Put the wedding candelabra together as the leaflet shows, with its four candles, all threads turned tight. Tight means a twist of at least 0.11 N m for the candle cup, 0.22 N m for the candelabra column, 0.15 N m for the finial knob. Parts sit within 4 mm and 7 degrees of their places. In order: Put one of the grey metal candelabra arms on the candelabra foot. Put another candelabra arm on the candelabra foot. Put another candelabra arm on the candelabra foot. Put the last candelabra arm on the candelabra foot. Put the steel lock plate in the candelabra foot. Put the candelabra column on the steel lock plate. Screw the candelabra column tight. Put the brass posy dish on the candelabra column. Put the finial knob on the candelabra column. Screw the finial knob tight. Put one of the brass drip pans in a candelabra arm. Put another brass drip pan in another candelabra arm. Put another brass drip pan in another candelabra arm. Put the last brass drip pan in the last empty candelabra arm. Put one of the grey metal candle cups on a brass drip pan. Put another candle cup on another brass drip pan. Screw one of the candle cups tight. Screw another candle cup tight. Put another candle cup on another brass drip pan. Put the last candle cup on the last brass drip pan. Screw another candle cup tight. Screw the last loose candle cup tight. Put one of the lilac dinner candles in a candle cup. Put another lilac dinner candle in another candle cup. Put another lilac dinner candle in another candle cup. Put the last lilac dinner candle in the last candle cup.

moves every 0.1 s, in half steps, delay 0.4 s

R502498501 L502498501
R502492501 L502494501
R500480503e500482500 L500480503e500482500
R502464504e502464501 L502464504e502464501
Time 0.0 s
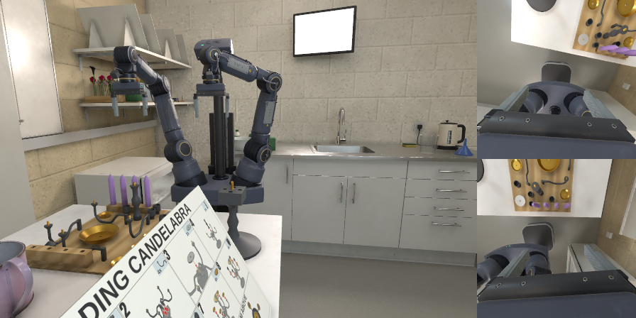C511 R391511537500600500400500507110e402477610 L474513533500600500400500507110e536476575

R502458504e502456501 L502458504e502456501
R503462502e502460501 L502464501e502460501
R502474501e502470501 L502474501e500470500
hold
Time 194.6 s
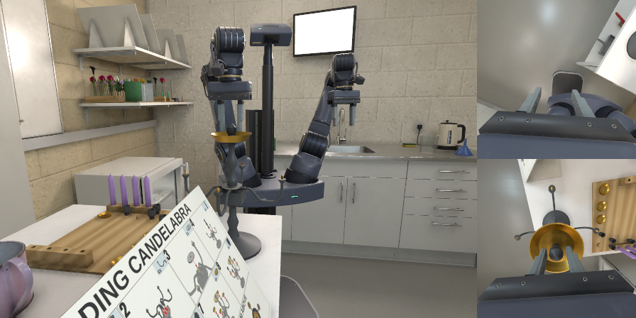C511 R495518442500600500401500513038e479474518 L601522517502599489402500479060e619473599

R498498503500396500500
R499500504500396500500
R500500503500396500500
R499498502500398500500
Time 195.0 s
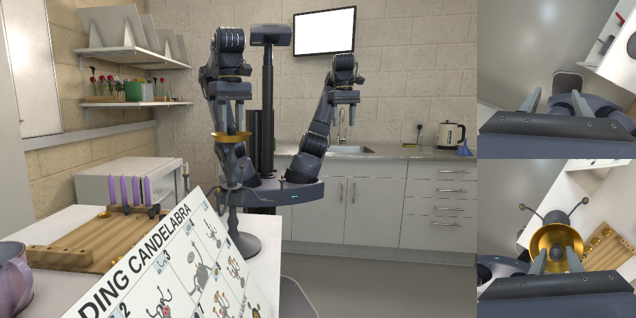C511 R495518442500600500421500439038e477475517 L601522517502599489402500479060e619473599

R499498502500404500500
R499498502500438500500
hold
hold
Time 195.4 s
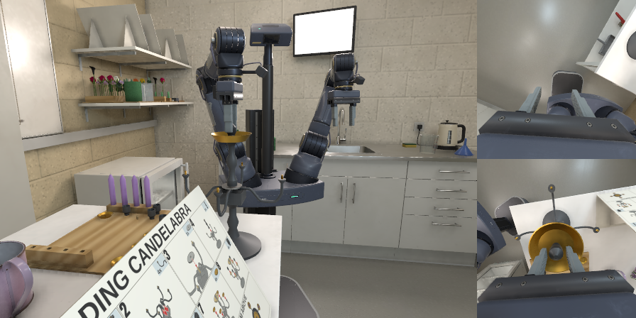C511 R495518443500600500487500401038e475476516 L601522517502599489402500479060e619473599

R500498503498500499481
hold
hold
hold
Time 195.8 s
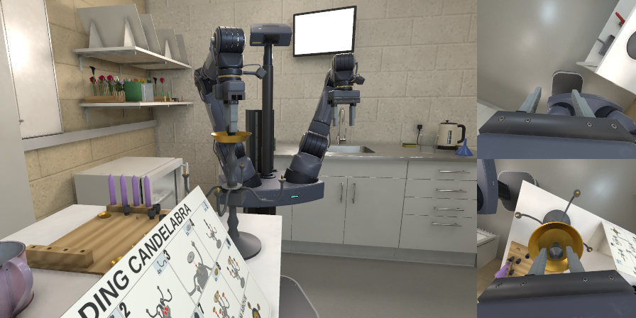C511 R495518442500600501532501405038e474476516 L601522517502599489402500479060e619473599

hold
hold
hold
hold
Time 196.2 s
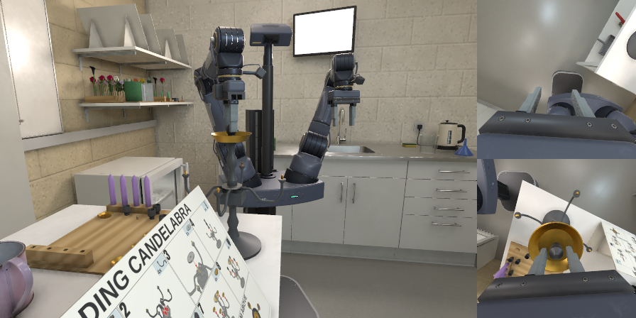C511 R495518442500600500532500405038e473476516 L601522517502599489402500479060e619473599

R502500501500544500500
R502500501500588500500
R502500501500606500500
R500500500500606500500
R500500500500608500500
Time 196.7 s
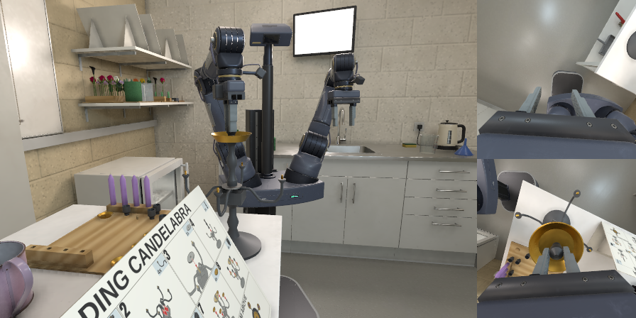C511 R495518443500600500529500404027e474476516 L601522517502599489402500479060e619473599

R500500500500608500500
R500500500500608500500
R501498498500606500500
R500498497500606500500
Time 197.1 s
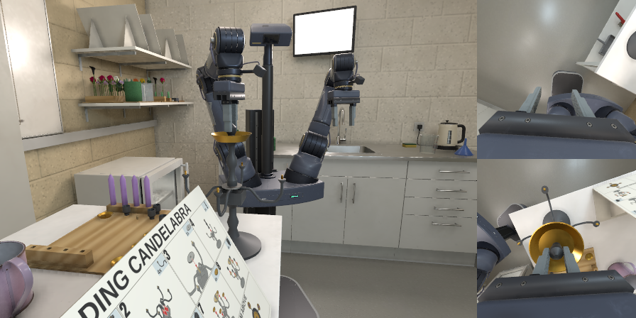C511 R495518443500600500454500411027e475475517 L601522517502599489402500479060e619473599

R500498497500608500500
R498498499500608500500
R498498499498606499500
R497498498497608500500
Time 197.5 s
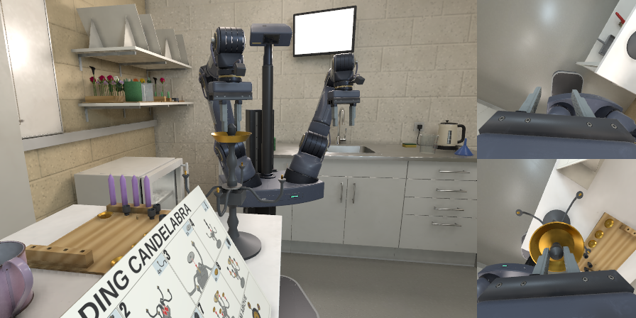C511 R495518443500600500404500471027e478475518 L601522517502599489402500479060e619473599

R497498498499606502500
R497498498499594502500
R497498498499582502500
R496498499499576502500
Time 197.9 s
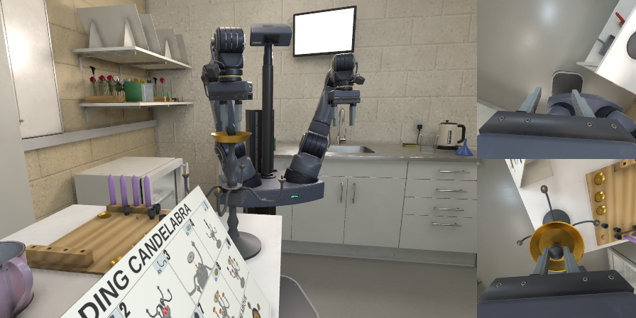C511 R495518443500600501412500547027e480474518 L601522517502599489402500479060e619473599

R496498499499572502500
R496498499499574502500
R499498502500570500500
R502498501500544500500
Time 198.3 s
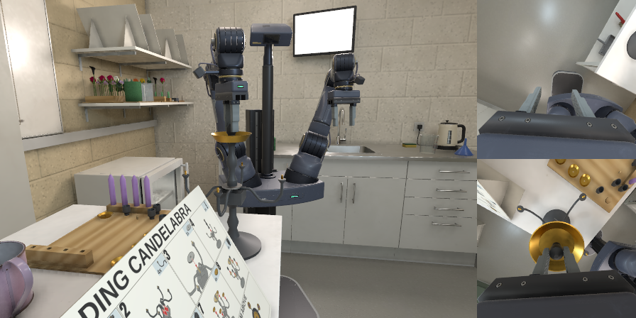C511 R495518443500600500460500591027e483473518 L601522517502599489402500479060e619473599

hold
R500498500498506499500
hold
hold
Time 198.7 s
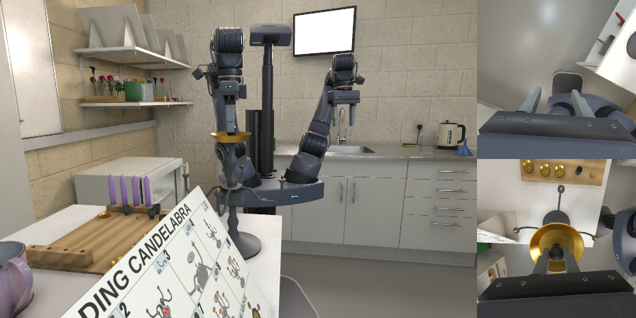C511 R495518443500600500507500600027e484473519 L601522517502599489402500479060e619473599

R500498500500502500513
hold
hold
hold
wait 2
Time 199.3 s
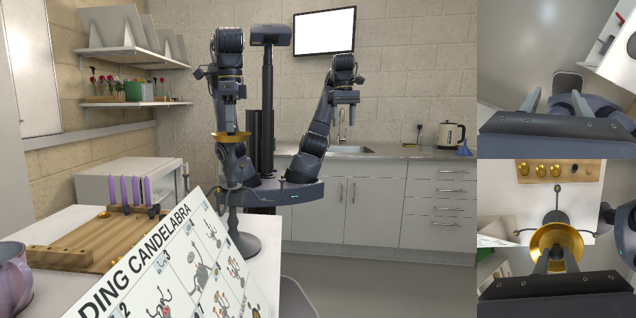C511 R495518443500600501511499599027e485473519 L601522517502599489402500479060e619473599

R498496503
R499486504
R499476504
R504466508
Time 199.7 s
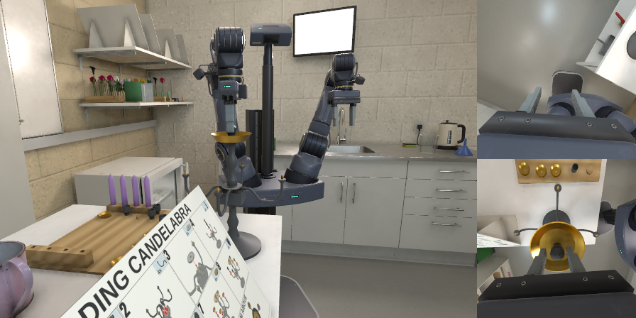C511 R495518442500600500511500599040e485473518 L601522517502599489402500479060e619473599

R510462514499496502520
R524470532499476502500
R539482549500452503500
R549490559499438504500
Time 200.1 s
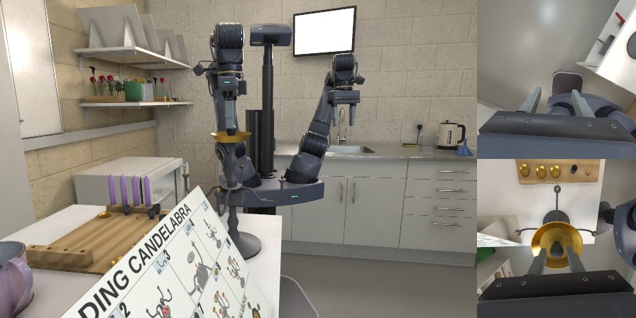C511 R495514443500600501511499599040e485473518 L601522517502599489402500479060e619473599

R550496562499432504500
R545502565499430504500
R535506568498430503500
R525510573498432503500
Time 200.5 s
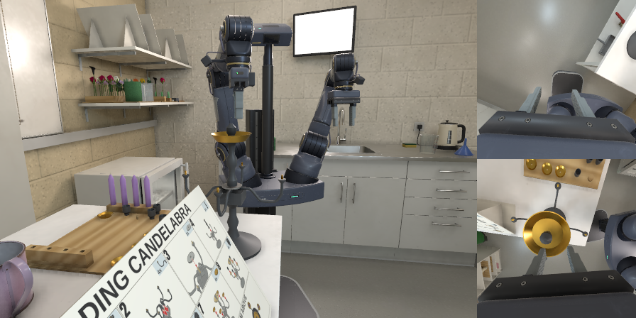C511 R501509450498600500487500599050e485471523 L601522517502599489402500479060e619473599

R512516577498430503500
R501520576498430503500
R491524576496430502500
R481526572496432502500
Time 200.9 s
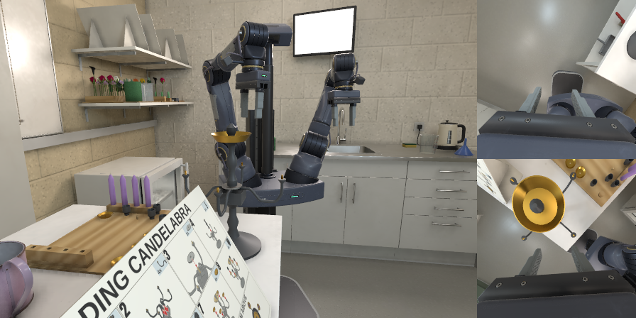C511 R510510464496600497439500579060e479468533 L601522517502599489402500479060e619473599

R477528572497430500500
R475526568497432500500
R475526563497436500500
R481518548497454500500
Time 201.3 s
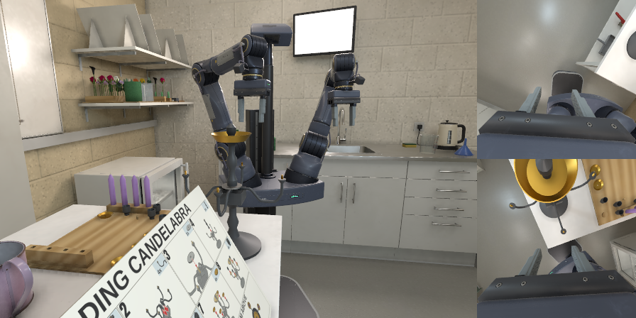C511 R510515480497600491407500538060e467468545 L601522517502599489402500479060e619473599

R488510531498470499500
R495504514500486500500
hold
hold
